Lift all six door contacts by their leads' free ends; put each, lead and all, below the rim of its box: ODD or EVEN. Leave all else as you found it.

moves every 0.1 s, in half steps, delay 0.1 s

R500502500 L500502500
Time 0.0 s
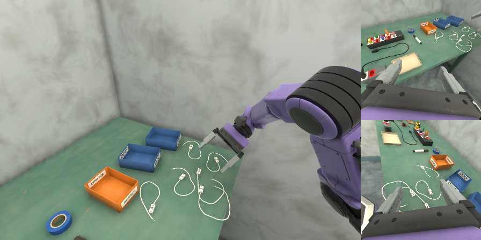C531 R525604360426552457435459564094e559530313 L509588237447552567583519552094e593560137

hold
L500498500
R500504500e498492501 L500494500e500490500
Re495488507 L500486500e500482500
Re493482511 L500482500e500476500
Re492480512 L501478502e500474500
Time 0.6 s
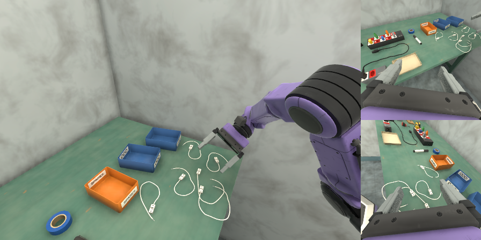C531 R525604359426552457435459564094e558529314 L509587237447552567583519552094e593559137

Re490478513 L501474502e500470500
Re487476516 L500470500e500466500
Re487474518 L500466500e500460500
Re485472523 L500462500e500456500
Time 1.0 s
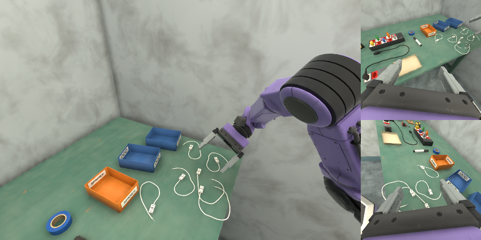C531 R525604360426551457435458564094e556526317 L509582237447552567583519552094e593554137

Re483470524 L500458500e501452502
Re483468527 L500454500e500450500
Re483468527 L500452500e500448500
Re483468529 L500450500e500448500
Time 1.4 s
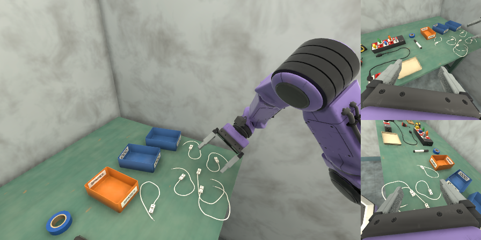C531 R525604360426551457435459564094e553521321 L509575237447552567583519552094e593546137

Re483470529 L500448500e501446502
Re483470529 L500446500e501446502
Re483472529 L500446500e501444502
Re483472529 L500446500e501444502
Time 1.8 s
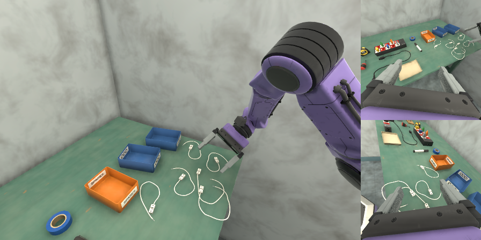C531 R525604360426551457435459564094e550516327 L509565237447552567583519552094e593537137

Re485474530 L500446500e501444502
Re487474528 L500448500e501446502
Re487476528 L501448502e500448500
Re487476528 L502450499e500448500
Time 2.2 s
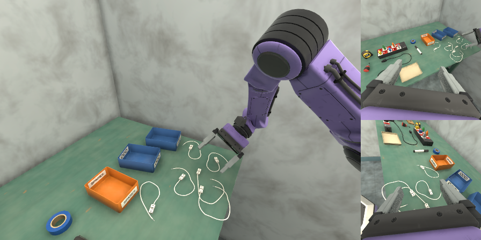C531 R525604360426551457435459564094e547512333 L509555237447552567583519552094e593528137

Re487478528 L502452499e500446500
Re489478527 L500456500e500446500
Re490480526 L500458500e500448500
Re492480522 L501462502e500454500
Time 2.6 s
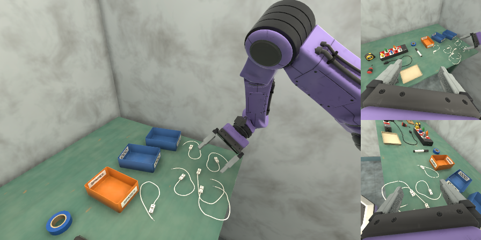C531 R525604360426551457435459564094e544508339 L509546237447552567583519552094e593519137

Re494484518 L500466500e500460500
Re496486514 L500470500e500466500
R500500500e498486510 L500474500e500472500
Re498488507 L500480500e500476500
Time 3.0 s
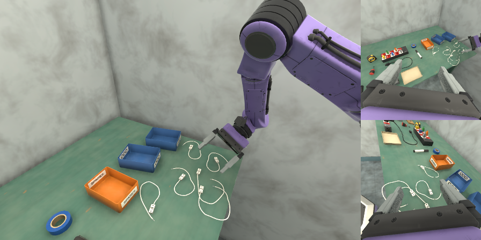C531 R525604360426551457435459564094e543506343 L509540237447552567583519552094e593511137

L500484500e500482500
R500500500 L500490500e500486500
R500500500 L500494500
hold
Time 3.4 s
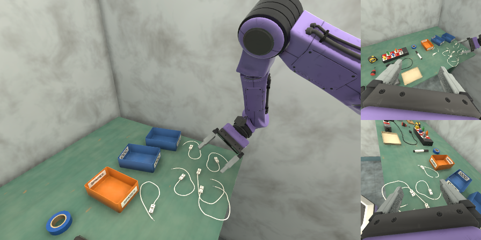C531 R525604360426551457435459564094e543505345 L509536237447552567583519552094e593508137

hold
R500502500500502500460
R498502501503508497460
R495502504506516495460
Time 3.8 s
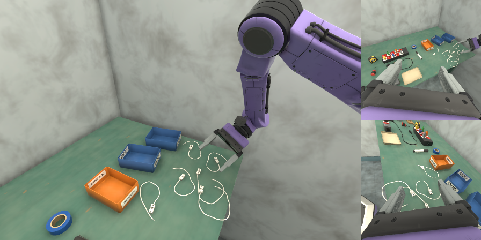C531 R525604360425552458435459564070e543505345 L509536237447552567583519552094e593508137

R492502506510524490465
R491504508511532488500
R489504509513536484500
R490504510513540484500
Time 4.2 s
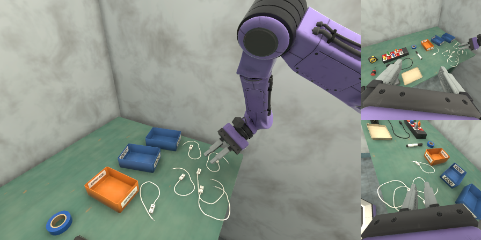C531 R524604361423558472443458571020e540504338 L509536237447552567583519552094e592508137

R489504512512540483500
R492504512509540482500
R490504513508538481500
R490504513508538481500
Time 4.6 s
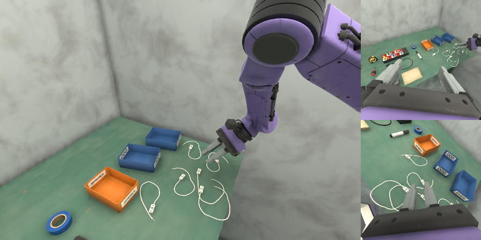C531 R522604363426567495457459580020e537504321 L509536237447552567583519552094e592508137

R487504516508540481500e518478417
R486506521506540482500e523466443
R479510532506540482500e532450485
R474518544506538482500e537436540
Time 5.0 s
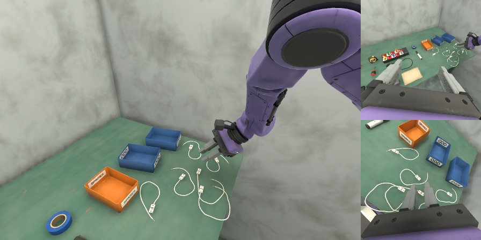C531 R519605366435575514472459587020e539501308 L509536237447552567583519552094e592508137

R469538553497534480500e545430613
R465556556486528476500e555442674
R467568555477522475500e563470696
R470566549476516476500e565498683
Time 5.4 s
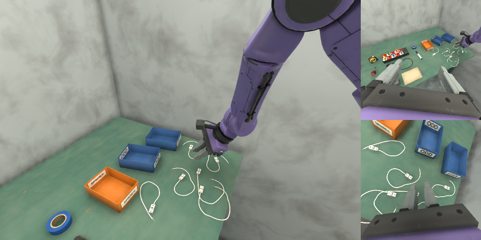C531 R514612375449583523485465592020e545492323 L509536237447552567583519552094e593508137

R480552536481512482500e553514637
R488534523487508487500e539516590
R495518509e522508544
Re511502517
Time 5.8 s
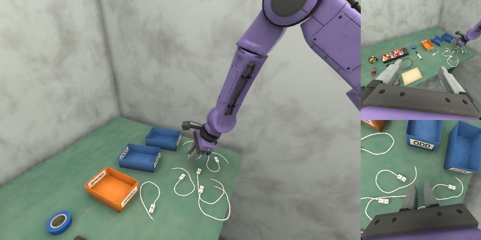C531 R510620381459590517489477597020e553493350 L509536238447552567583519552094e593508137

hold
hold
hold
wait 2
R500504500
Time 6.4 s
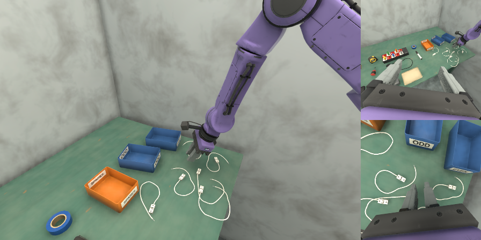C531 R510621381460590517489477597020e554494352 L509536237447552567583519552094e593508137

hold
hold
R500504500
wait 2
R493508498499500496500
R483514498496500488500
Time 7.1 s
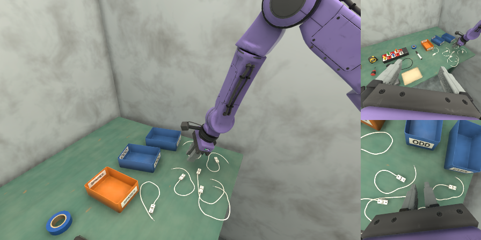C531 R510621381460590517489477597020e554494352 L509536237447552567583519552094e593508137

R466528496491500476500
R452536495488500469500
R445544493484500461500e494564546
R443544492483500460500e473576527
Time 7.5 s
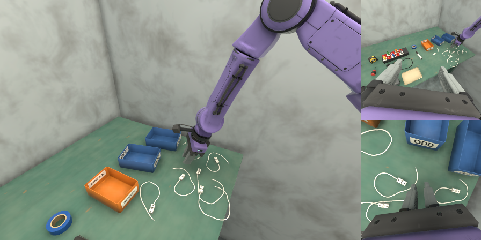C531 R505625381470595513486482597020e556499359 L509536237447552567583519552094e593508137

R454542491484500464500e462572507
R468538492486500470500e462564497
R486532496490500478500e470548491 L502502499
R493526498492500483500e478536492
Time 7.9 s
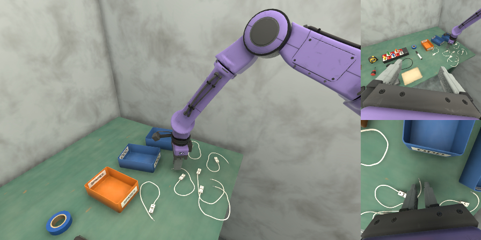C531 R497632379492600504484495599020e550512361 L509536237447552567583519552094e593508137

Re487518493
R500508500
hold
R500506500500500500500
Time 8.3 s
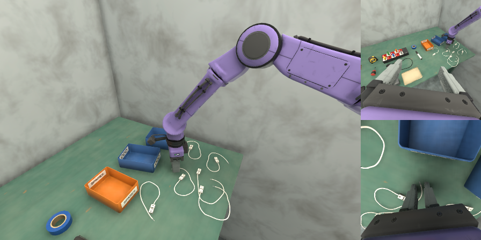C531 R496635379500600500484500599020e547517360 L509536237447552567583519552094e593508137

hold
hold
R500506500500500500497
hold
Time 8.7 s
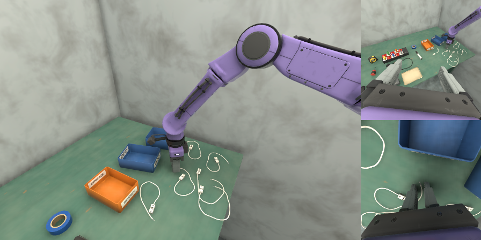C531 R496635379500600500484500599020e547517360 L509536237447552567583519552094e593508137

R500506500500500500497
R500506500500500500497
R500506500500500500497
R500506500500500500497
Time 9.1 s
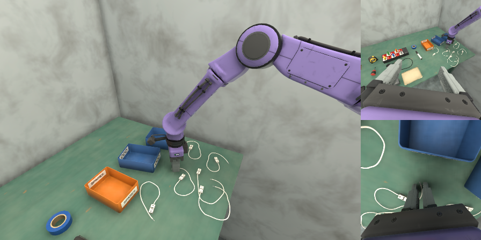C531 R496635379500600500484500599014e547517360 L509536237447552567583519552094e593508137

R500506500500500500497
hold
R498506501500500500497
hold
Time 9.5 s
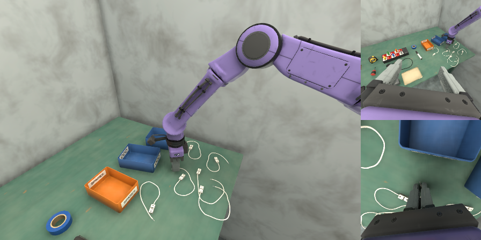C531 R496635379500600500484500599009e547517360 L509536237447552567583519552094e593508137

R501506502500500500497
hold
hold
R500498500502504506500
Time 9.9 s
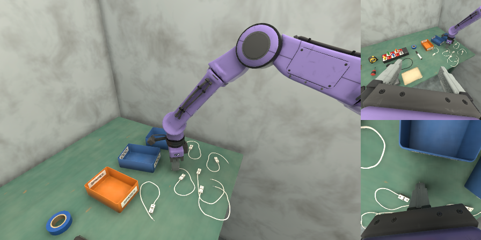C531 R496635379500600500484500599000e547517360 L509536237447552567583519552094e593508137

R500488500504508512500
R500472500509514521500e507444477
R500458500513520528500e506428462
R503450500516524533500e504420448
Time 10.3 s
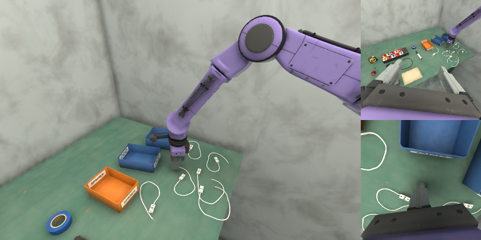C531 R496632379492600503489496599000e548513359 L509536238447552567583519552094e593508137

R503446500516526536500e506424447
R504448502518524535500e509432447
R503446503518524535500
R503448500518524535500
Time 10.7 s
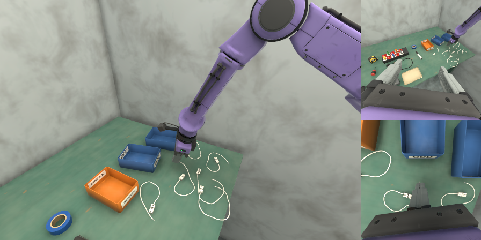C531 R496622379472595516506486599000e548500350 L509536237447552567583519552094e593508137

R503446497518526535500e520450464
R505442496518526535500e521452465
R505438493518528532500e520454458
R507432489518528532500e515454442
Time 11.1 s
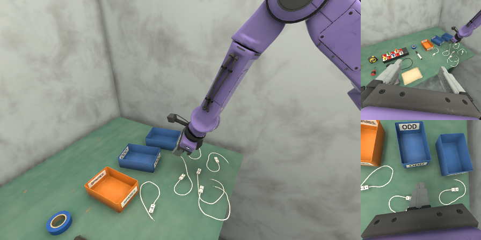C531 R497612379457585531525479594000e551492344 L509536237447552567583519552094e593508137

R507430487518528529500
R507426484518530529500
R506424482520530528500
R507422479520532528500e518466414
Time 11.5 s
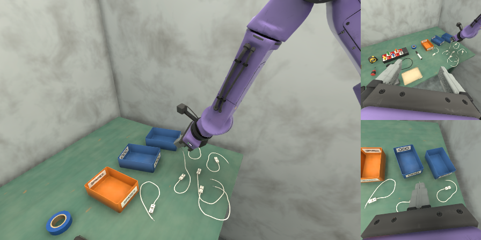C531 R498599376449572547546476586000e554484333 L509536237447552567583519552094e593508137

R507422479521532526500e520472410
R508422481521532526500e522478406
R508422481523530525500e520486394
R508424478523528525500e521492396
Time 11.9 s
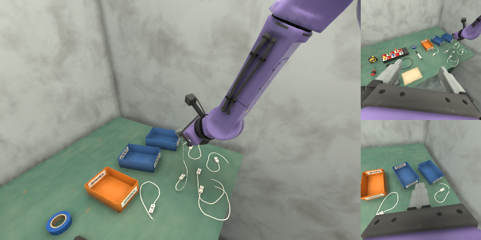C531 R499587373449558563563475574000e556479318 L509536237447552567583519552094e593508137

R507428479523528522500
R506442485519524518500
R504458489514516514500
R502478496
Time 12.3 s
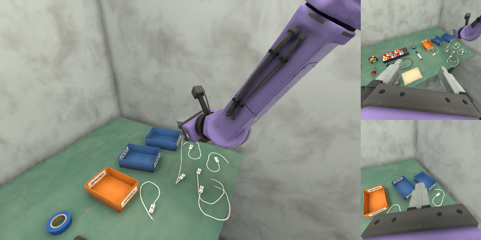C531 R501572369454541579578476558000e560479302 L509536237447552567583519552094e593508137

R502494499503504503500
hold
hold
hold
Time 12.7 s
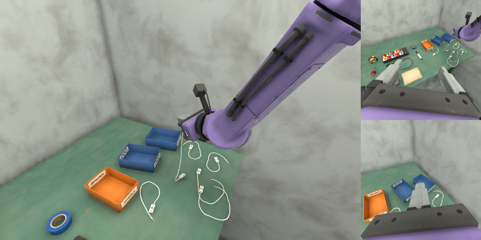C531 R501571369455538581580477555000e561479299 L509536237447552567583519552094e593508137

hold
hold
hold
hold
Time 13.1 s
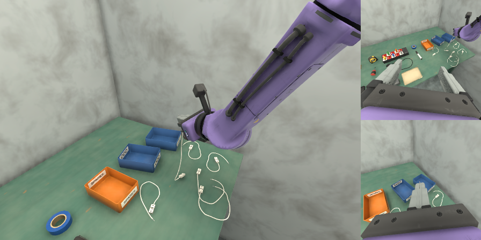C531 R501571369455538581580477555000e561479299 L509536237447552567583519552094e593508137

hold
hold
R500502500
hold
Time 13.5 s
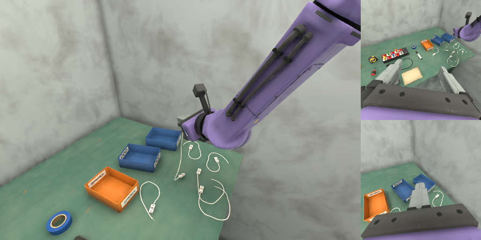C531 R501571369455538581580477555000e561479299 L509536237447552567583519552094e593508137

hold
hold
hold
hold
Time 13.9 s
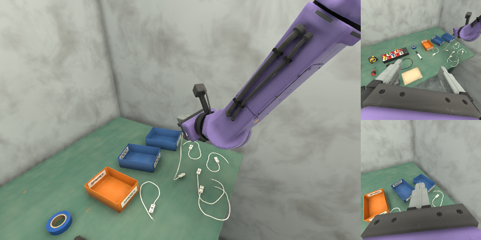C531 R501571369455538581580477555000e561479299 L509536237447552567583519552094e593508137

hold
hold
hold
hold
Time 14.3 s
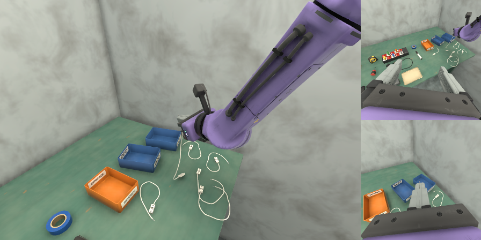C531 R501571369455538581580477555000e561479299 L509536237447552567583519552094e593508137

hold
hold
hold
hold
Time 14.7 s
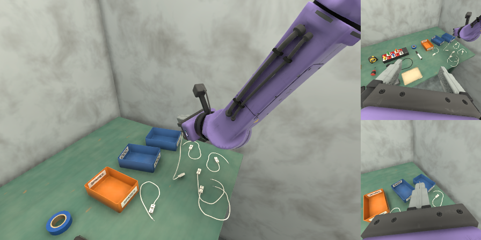C531 R501571369455538581580477555000e561479299 L509536237447552567583519552094e593508137

hold
hold
hold
hold
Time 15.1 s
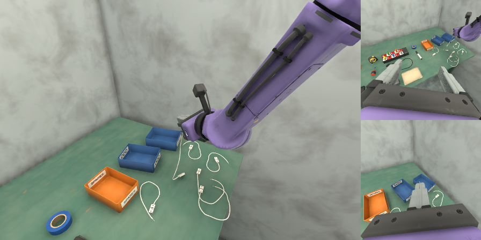C531 R501571369455538581580477555000e561479299 L509536237447552567583519552094e593508137

hold
hold
hold
hold
